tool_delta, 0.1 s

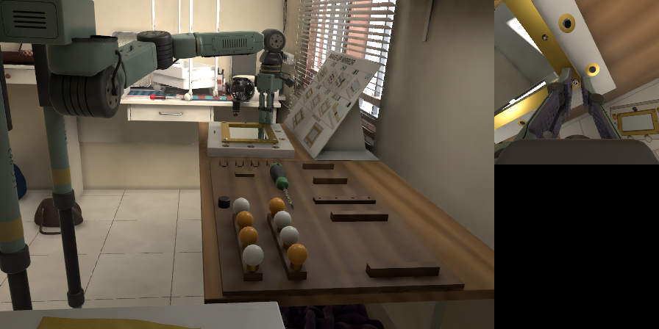R 82 311 1351, 0 100 0, 46 0 89, 13. Base. Camera 366, 2 33 94, 100 -5 0

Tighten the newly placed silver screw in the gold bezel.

R501499501501500441499 B500500500
